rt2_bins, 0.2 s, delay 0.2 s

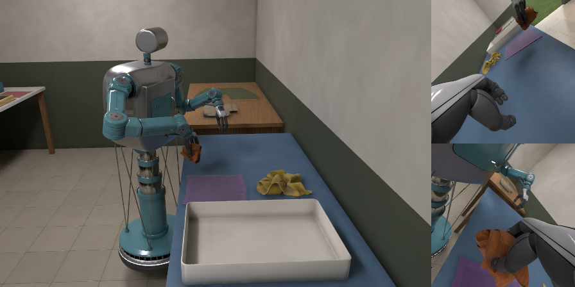R 377 -140 136, 7 11 -99, -11 99 10, 26, tips 14 23 125, 21 63 126, 4 64 125. L 334 309 111, 5 -5 -100, -76 64 -7, 36, tips 15 -21 124, 21 -72 125, 4 -72 125. Base. Camera 1136 -1495 791, -39 84 -37, 91 42 -2

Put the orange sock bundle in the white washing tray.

0 128 128 128 128 128 128 226 128 128 128 128 128 128 128 128 128 128 128 128 128 128 128 160 128 128 128 128 128 128 128 128 128 128 125 129
